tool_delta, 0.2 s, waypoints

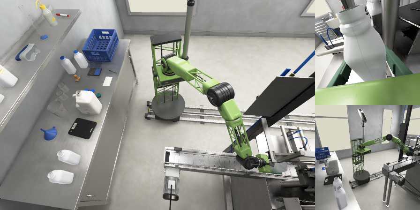R 740 1137 187, 95 28 -11, -12 0 -99, 75. Camera 2177, -5 85 52, 100 6 0

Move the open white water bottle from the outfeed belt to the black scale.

R502498488500500500496
